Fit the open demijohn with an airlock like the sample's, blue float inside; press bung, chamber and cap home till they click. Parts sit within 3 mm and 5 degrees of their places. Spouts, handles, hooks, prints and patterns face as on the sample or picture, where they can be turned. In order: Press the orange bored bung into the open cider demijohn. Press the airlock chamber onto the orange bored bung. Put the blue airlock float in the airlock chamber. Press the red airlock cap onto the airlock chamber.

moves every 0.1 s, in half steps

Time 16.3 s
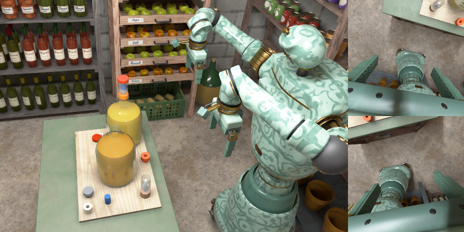C542 R532685523500600499472501596110e551651590 L547674419499600500473500596110e601634373

hold
R502492501 L502492501e505488503
R503478502e506476501 L503476502e516462509
R504460500499500502500e512456500 L506458501499500502500e522440515
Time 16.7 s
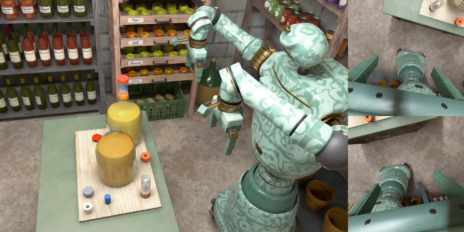C542 R532682523500600499472501596110e551649591 L548671419499600500473500596110e602631374

R504448500e514446499 L506446501e521434516
R504446500e514444496 L503446499e518438517
R500452500e511448497 L498454499e512444516
R497462501e508454498 L497462498e509452512
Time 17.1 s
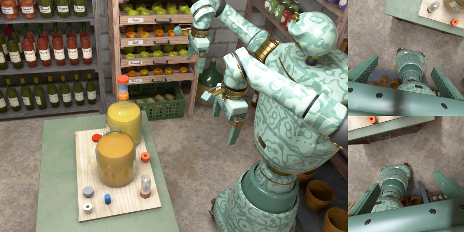C542 R532671523499600499472501596110e554638590 L548660419499600500473500596110e606617378

R497476501e505462499 L498476499e505462507
R498492499501500498500 L498492499e501482503
hold
hold
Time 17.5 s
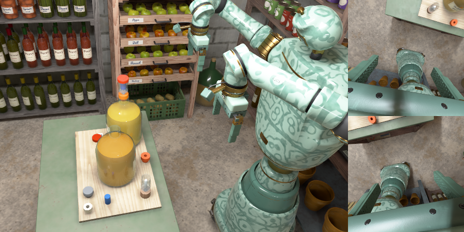C542 R532670523500600500472501596110e555633590 L548659419499600500473500596110e607613379

L500496500500500500500
L503496502
hold
B502499500
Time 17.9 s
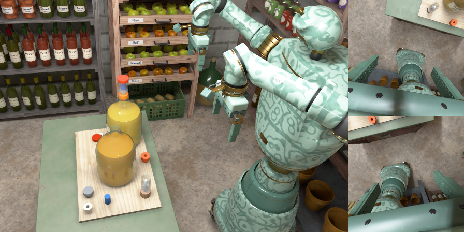C542 R532669523500600499472501596110e555633590 L548658419499600500473500596110e607612379

B504498500
B506497500
B509496500
B511495500
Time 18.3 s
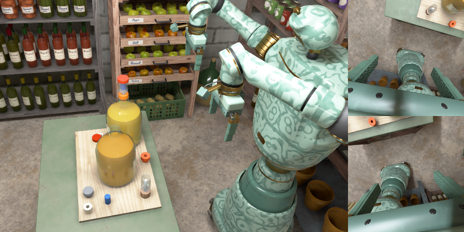C542 R529669524500600499472501596110e552633590 L544658420499600500473500596110e604612379

B514494500
B516494500
B518493500
B519492500
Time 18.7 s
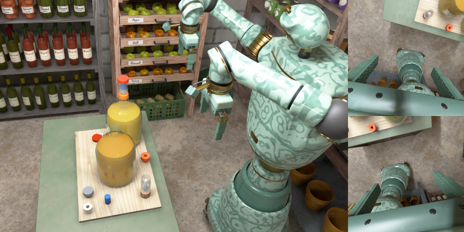C542 R522669524500600499472501596110e545633591 L538658420499600500473500596110e597612380

B521490500
B522490500
B524489499
B525489499
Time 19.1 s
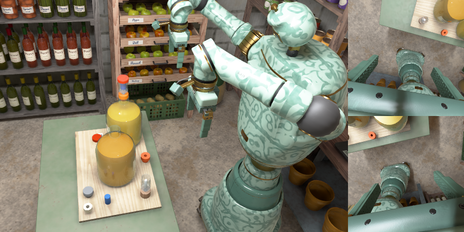C542 R511669526500600499472501596110e535633592 L526658422499600500473500596110e587612381

B527489500
B527488500
B528488500
B528488500
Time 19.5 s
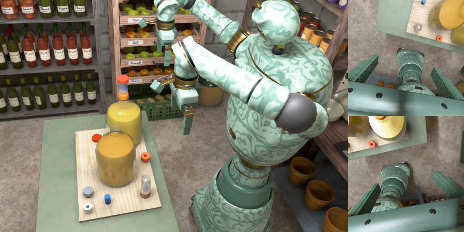C542 R498669528500600499472501596110e523633594 L514658424499600500473500596110e575612383

B529488500
B528487500
B528488500
B528488500
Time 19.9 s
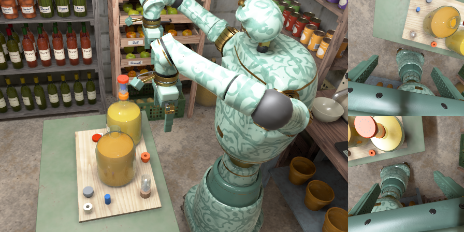C542 R485669530500600499472501596110e510633596 L501658425499600500473500596110e562612385

B527488499
B526488500
B525489500
B524490500
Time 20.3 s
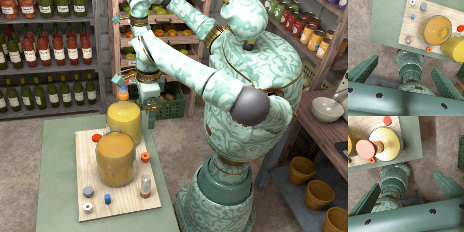C542 R474669531500600499472501596110e498633597 L489658427499600500473500596110e550612386

R503498499 B523490500
B521491500
B519492500
B517493499
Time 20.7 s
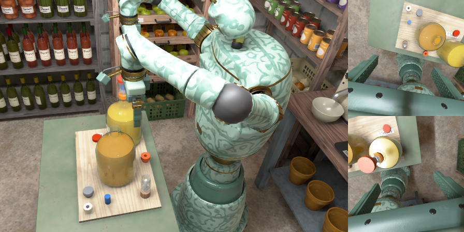C542 R465669532500600499472501596110e489633599 L481658428499600500473500596110e540612388

B515493500
B513494500
B511495500
B509496500
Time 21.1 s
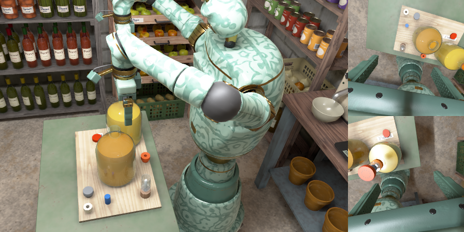C542 R459669533500600499473501596110e482633600 L474658429499600500473500596110e534612389

B507497500
hold
hold
hold
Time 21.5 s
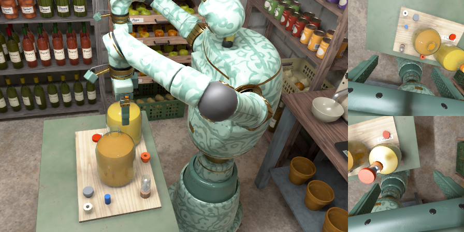C542 R457669533500600499473501596110e480633600 L473658429499600500473500596110e532612389

hold
hold
L501502503500500500460
L504516509500500500460
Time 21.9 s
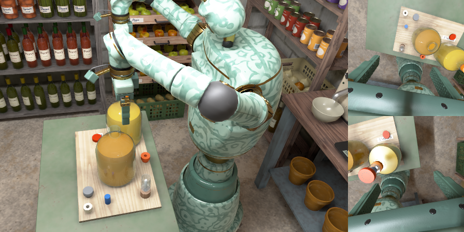C542 R457669533500600499473501596110e481633600 L473659430499600500473500596089e532612389

L509534517500500500460
L512556528500502500488
L514572536
L519584543500504500500
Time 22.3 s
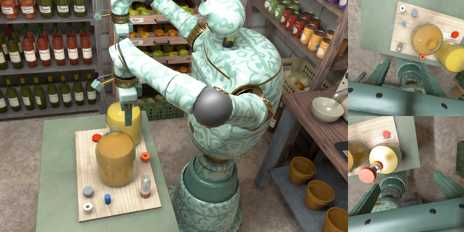C542 R457669533500600499473501596110e481633600 L475672436499600499474500597062e529616388

L522590547500506500500
L524594551500506500500
L524594551502506501500
L525594549503506499500
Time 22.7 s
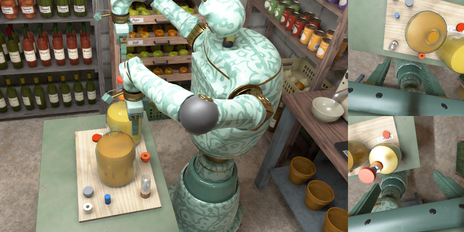C542 R457669533500600499473501596110e481633600 L480691446499600500478500598062e523623389

L527594550501506498500
L528594553500506500500
L528592555502508501500
L531590555502508501500
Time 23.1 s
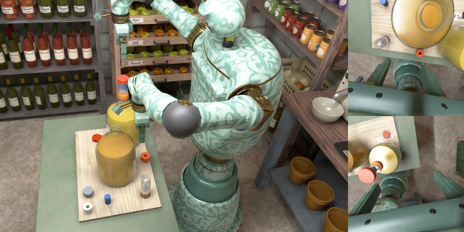C542 R457669533500600499473501596110e481633600 L485711457500600500483500599062e513632394

L534588554500508500500
L535586557500506500500
L534586558500506500500
L520590550502506501500e464572544
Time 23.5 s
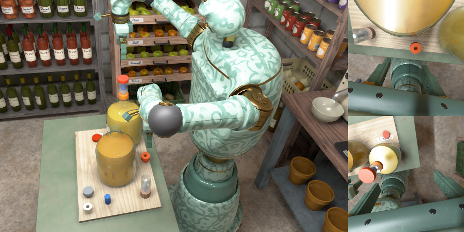C542 R457669533500600499473501596110e481633600 L492730469500600499488501599062e504642404

L502594540
L490590529502502501500
L485580522
L485560514
